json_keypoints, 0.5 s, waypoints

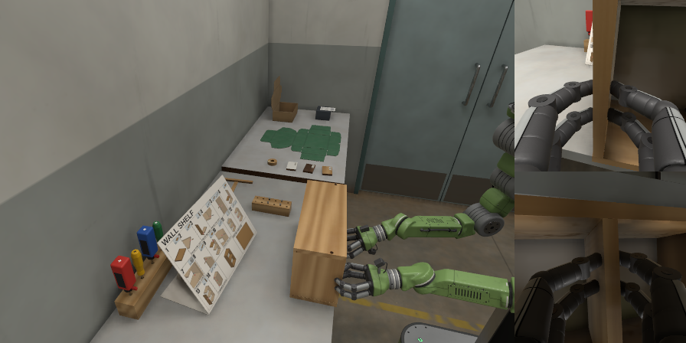R 595 -18 74, 89 28 -36, -30 95 2, 8, tips 18 -3 141, 18 21 146, -18 18 146, -18 -7 144. L 581 182 115, 97 19 -15, 20 -98 1, 9, tips 18 15 146, 18 -10 145, -18 -11 145, -18 14 145. Base. Camera 644 890 916, 24 -83 -51, -96 -27 -1
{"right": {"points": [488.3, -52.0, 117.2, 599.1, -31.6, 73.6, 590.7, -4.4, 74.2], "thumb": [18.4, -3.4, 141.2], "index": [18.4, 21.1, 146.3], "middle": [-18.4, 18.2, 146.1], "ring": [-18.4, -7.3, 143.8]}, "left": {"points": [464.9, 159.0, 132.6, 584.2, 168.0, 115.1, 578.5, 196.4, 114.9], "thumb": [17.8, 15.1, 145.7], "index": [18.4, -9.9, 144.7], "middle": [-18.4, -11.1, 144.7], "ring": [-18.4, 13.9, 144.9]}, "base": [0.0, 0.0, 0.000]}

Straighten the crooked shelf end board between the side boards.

{"right": {"points": [485.3, -51.7, 113.5, 594.7, -28.9, 68.5, 588.9, -9.8, 68.5], "thumb": [18.0, 19.8, 124.5], "index": [18.4, -32.5, 107.7], "middle": [-18.4, -33.6, 107.3], "ring": [-18.4, 33.5, 108.8]}, "left": {"points": [468.5, 152.5, 131.3, 587.5, 166.2, 114.5, 580.2, 195.8, 114.3], "thumb": [18.1, 16.7, 145.5], "index": [18.4, -11.3, 144.7], "middle": [-18.4, -12.4, 144.7], "ring": [-18.4, 14.4, 145.0]}, "base": [0.0, 0.1, 0.001]}
